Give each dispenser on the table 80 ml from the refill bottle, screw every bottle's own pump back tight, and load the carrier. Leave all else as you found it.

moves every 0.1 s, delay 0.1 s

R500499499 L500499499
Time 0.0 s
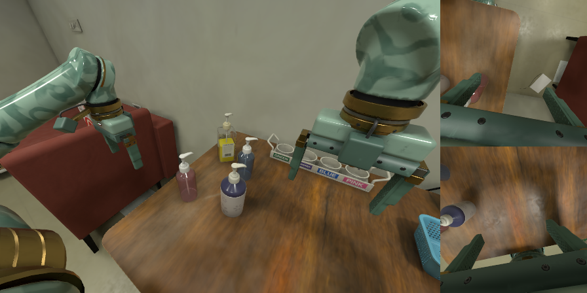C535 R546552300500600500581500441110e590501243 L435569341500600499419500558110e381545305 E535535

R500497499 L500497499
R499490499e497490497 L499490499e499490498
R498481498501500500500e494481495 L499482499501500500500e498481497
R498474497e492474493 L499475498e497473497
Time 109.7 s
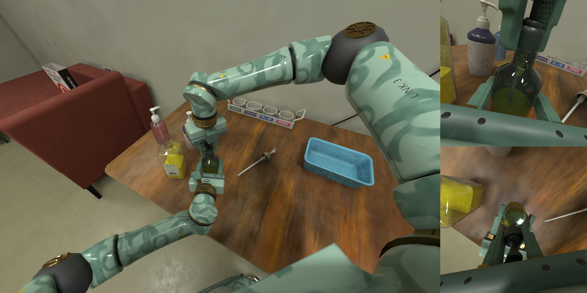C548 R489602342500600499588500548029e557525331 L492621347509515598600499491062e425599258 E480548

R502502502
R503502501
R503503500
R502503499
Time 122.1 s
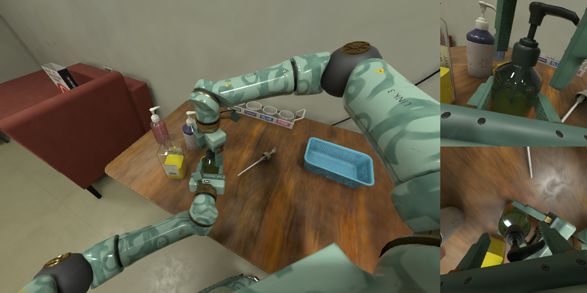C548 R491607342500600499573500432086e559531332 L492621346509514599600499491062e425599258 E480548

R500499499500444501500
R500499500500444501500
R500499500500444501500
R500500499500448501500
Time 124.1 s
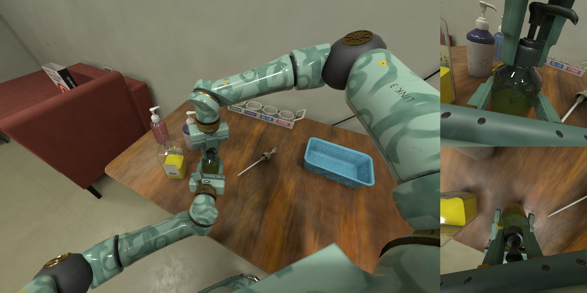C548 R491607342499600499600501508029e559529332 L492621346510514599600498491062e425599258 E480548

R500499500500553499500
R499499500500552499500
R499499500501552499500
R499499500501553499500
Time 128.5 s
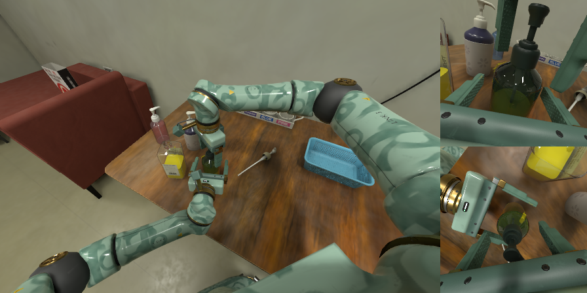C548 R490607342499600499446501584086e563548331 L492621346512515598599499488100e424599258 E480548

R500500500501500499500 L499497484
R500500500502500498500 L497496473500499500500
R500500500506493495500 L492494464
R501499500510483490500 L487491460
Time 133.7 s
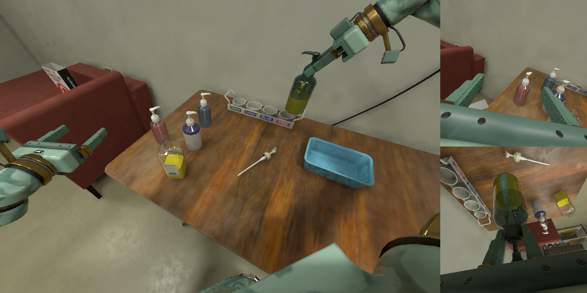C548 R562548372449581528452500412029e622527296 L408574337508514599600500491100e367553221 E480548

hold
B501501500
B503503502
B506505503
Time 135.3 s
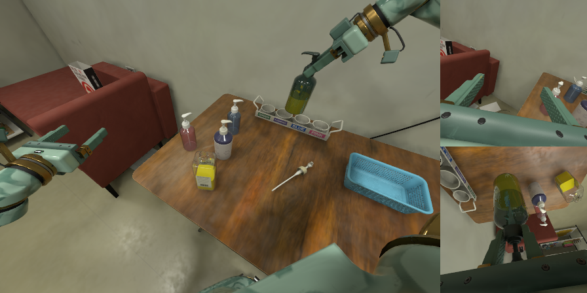C548 R562548372449581528452500412029e622527296 L408574337508514599600500491100e367553221 E480548

B530523514
B529523514
B529522513
B528522513
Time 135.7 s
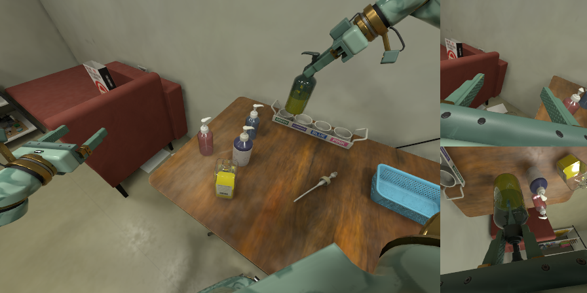C548 R562548372449581528452500412029e621527297 L408574337509514599600500491100e366553221 E480548

B527521512
B526520512
B524519511
B522517510
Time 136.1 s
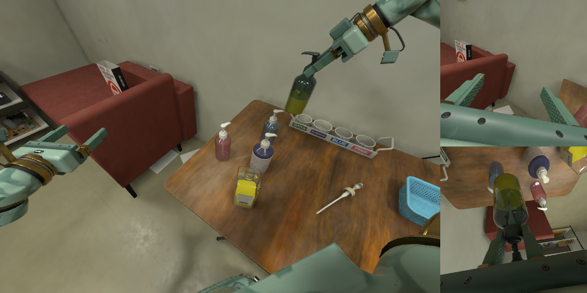C548 R562548372449581528452500412029e623527296 L408574337509514599600500491100e368553221 E480548

B520515509
B518514509
B516513508
B513510506
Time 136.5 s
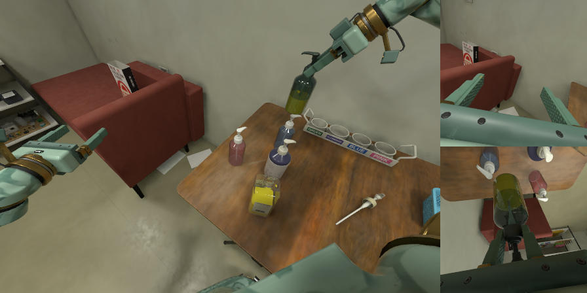C548 R562548372449581528452500412029e622527296 L408574337509514599600500491100e367553221 E480548

B511508504
B508506503
B505504502
hold
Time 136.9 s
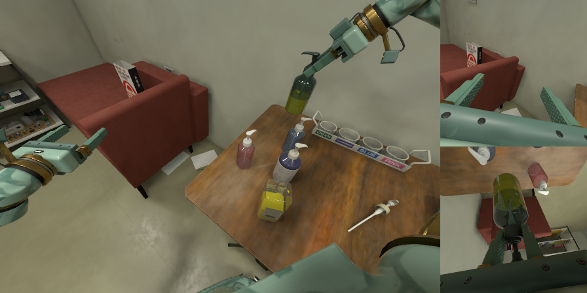C548 R562548372449581528452500412029e622527296 L408574337509514599600500491100e367553221 E480548

hold
hold
hold
hold
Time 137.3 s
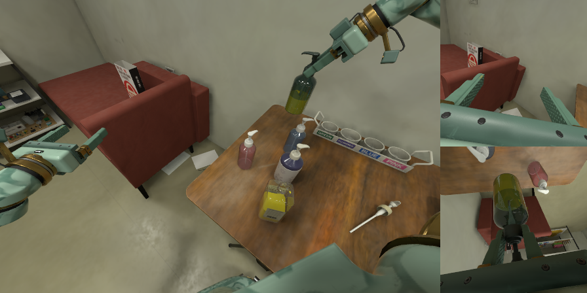C548 R562548372449581528452500412029e622527296 L408574337508514599600500491100e367553221 E480548

hold
hold
hold
hold
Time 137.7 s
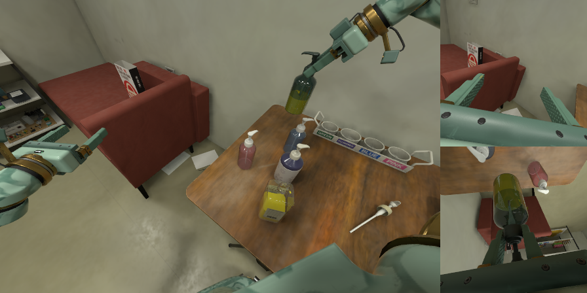C548 R562548372449581528452500412029e622527296 L408574337509514599600500491100e367553221 E480548

hold
R508500503500505500500
R518502507500510500500
R533504514500518500500
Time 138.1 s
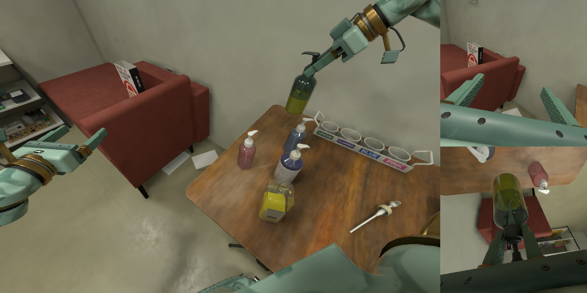C548 R564548373451581531448500415029e623528295 L408574337509514599600500491100e368553221 E480548

R546506519501525500500
R554507523501530500500
R557509525501532500500
R558512525500534500500
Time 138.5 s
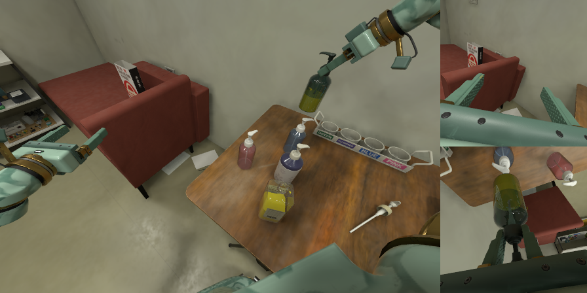C548 R580551380462581544424500435029e625531292 L408574337509514599600500491100e367553221 E480548

R557516524500534500500
R554521523500533499500
R553527522501533499500
R551531521501533499500
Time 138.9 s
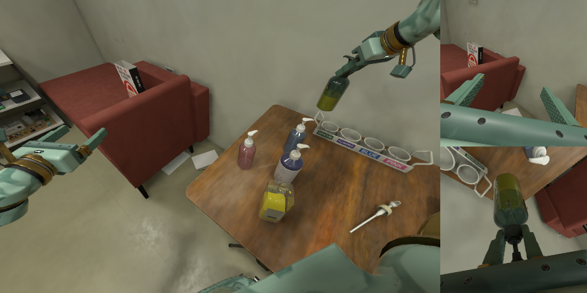C548 R603558391486581557403499477029e626533291 L408574337509514599600500491100e367553221 E480548

R551533520500533499500e492496513
R549534520500532499500e489493519
R545534518501530499500e485495523
R536537513501524499500e485499523
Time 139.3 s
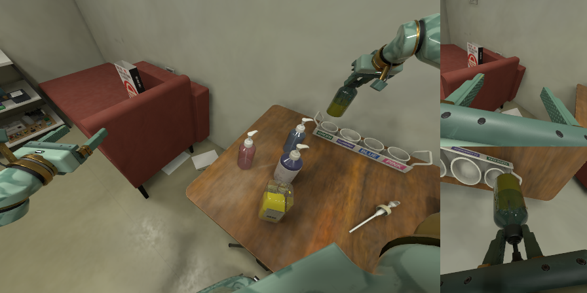C548 R624573400513581557403499523029e623533296 L408574337508514599600500491100e367554221 E480548

R525538509500517499500
R513531504500509499500
R505523500
R501511499
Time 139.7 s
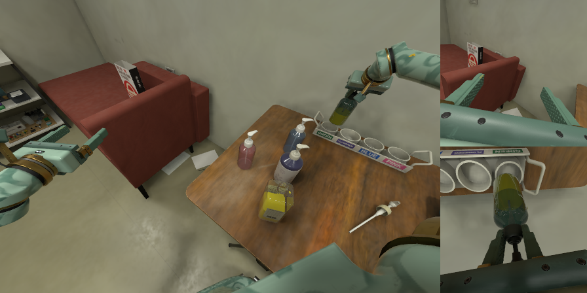C548 R636588404528581552412500548029e617533304 L408574337508514599600500491100e367554221 E480548

hold
hold
hold
hold
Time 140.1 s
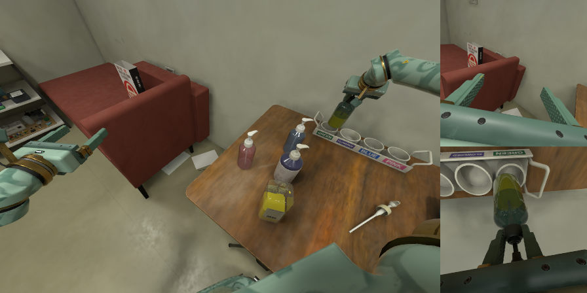C548 R636591404528581552412500548029e617534304 L408574337508514599600500491100e367554221 E480548

hold
hold
R498501500
R497503501
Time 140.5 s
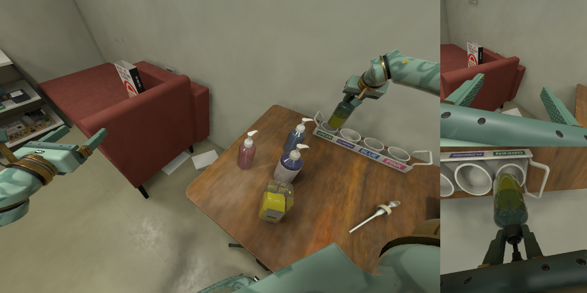C548 R636591404528581552412500548029e617534304 L408574337508514599600500491100e367554221 E480548

R496505502
R495507502
R496506502
R497504501
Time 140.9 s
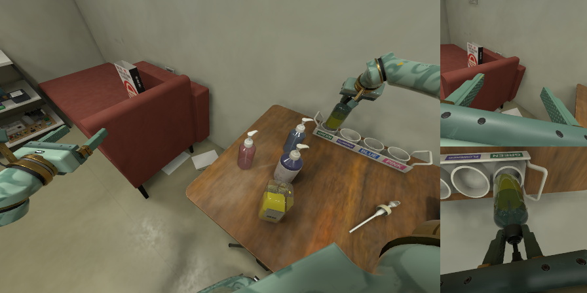C548 R634594406528581552412500548029e615535306 L408574337508514599600500491100e367554221 E480548

hold
hold
hold
hold
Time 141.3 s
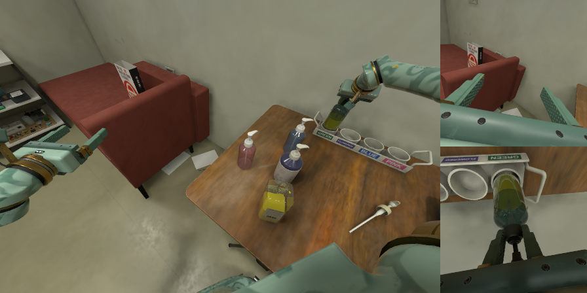C548 R633595406528581552412500548029e615535306 L408574337509514599600500491100e367554221 E480548

R500501499
R500503499
R500504500
R500504500
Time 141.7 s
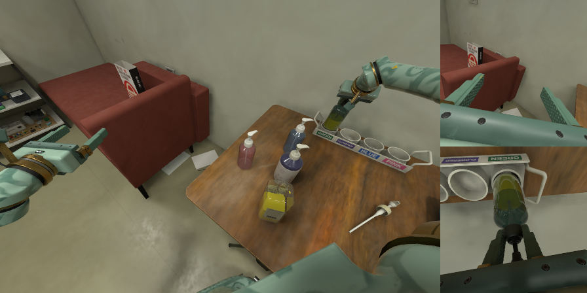C548 R633596406528581551412500548029e615536306 L408574337509514599600500491100e367554221 E480548

R500504499
R500505499
R500505499
R500504499
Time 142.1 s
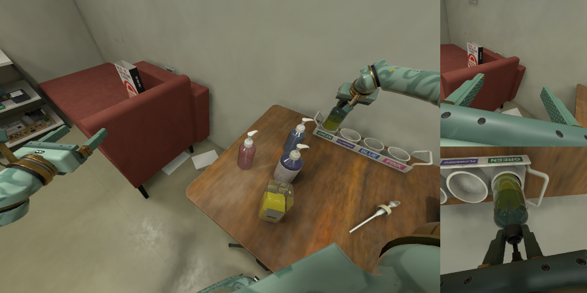C548 R634598406528581552412500548029e615536307 L408574337509514599600500491100e367554221 E480548

R500504499
R500504499
R500505499
R500504500
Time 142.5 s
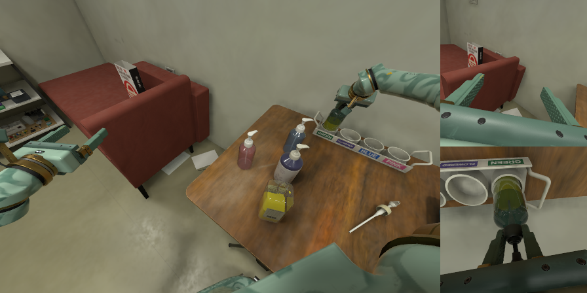C548 R634601406528581552412500548029e614537307 L408574337509514599600500491100e367554221 E480548

R500504500
R500504499
R501505498
R501505499
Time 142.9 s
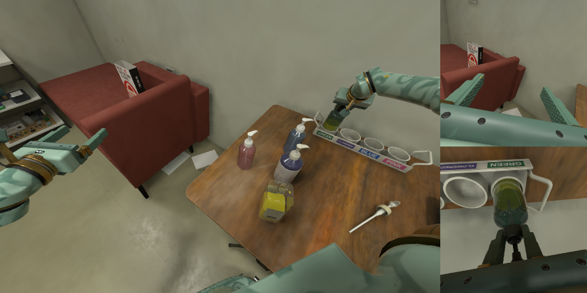C548 R633603406528581552412500548029e614538308 L408574337508514599600500491100e367554221 E480548

R500504499
R500504499
R500499500
hold
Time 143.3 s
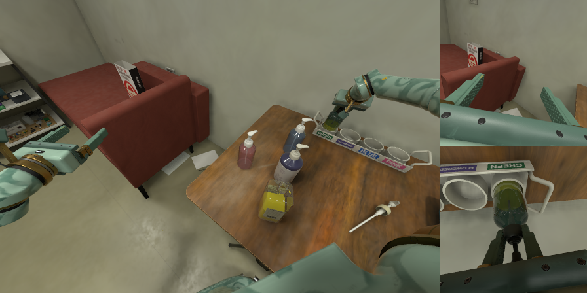C548 R634604406528581552412500548029e614539308 L408574337509514599600500491100e368554222 E480548

hold
R500499499
hold
hold
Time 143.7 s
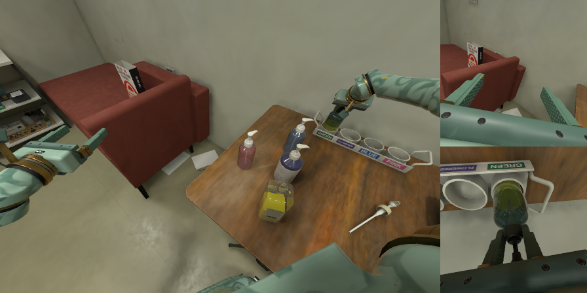C548 R634604406528581552412500548029e614539308 L408574337509514599600500491100e367554221 E480548

hold
hold
hold
hold
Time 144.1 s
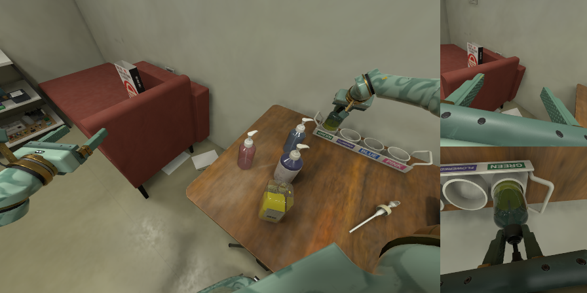C548 R634604406528581552412500548029e614539308 L408574337509514599600500491100e367554221 E480548

hold
R500499499500500500523
hold
hold
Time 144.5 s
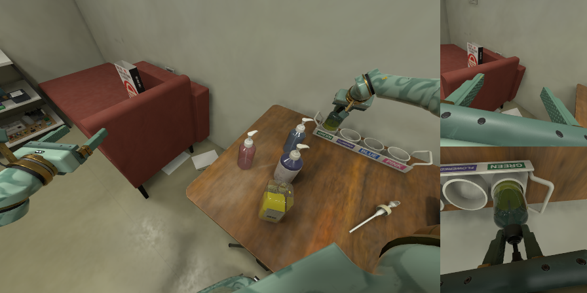C548 R634604406528581552412500548051e614539308 L408574337508514599600500491100e367554221 E480548

R500500500
R500499500
R500498500
R500492500
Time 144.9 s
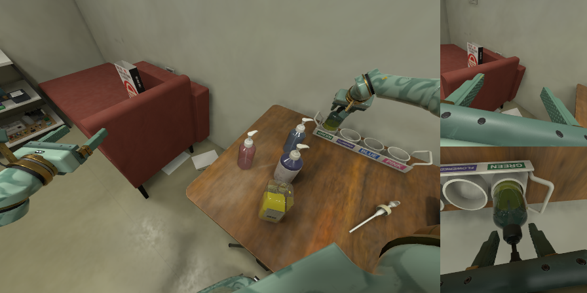C548 R634604406528581552412500548052e614539308 L408574337508514599600500491100e367554221 E480548

R500480500
R499468499500501500500
R497459497499503501500
R491459494498507502500
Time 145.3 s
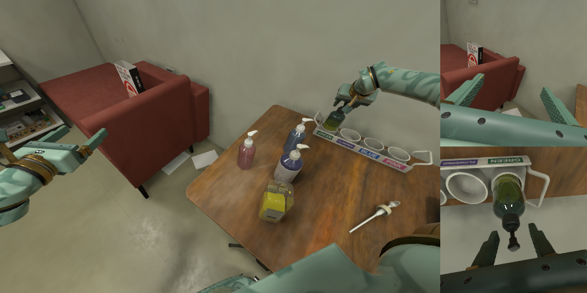C548 R633597406528581552412500548052e615536307 L408574337509514599600500491100e367554221 E480548

R482469489495513504500
R473482483492520506500
R465494478491526508500
R460500475490530509500
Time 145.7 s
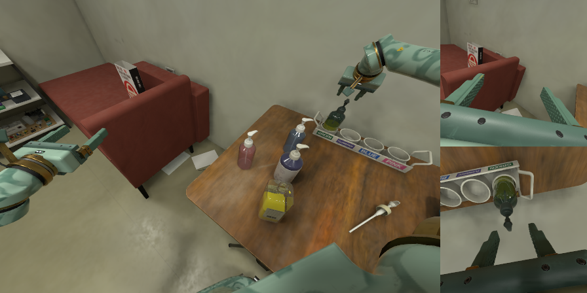C548 R627584401531586541422498563052e615531307 L408574337508514599600500491100e367554221 E480548

R458502473491532511500e484488515
R456503473492532513500
R455503474493531513500
R454503475494531514500
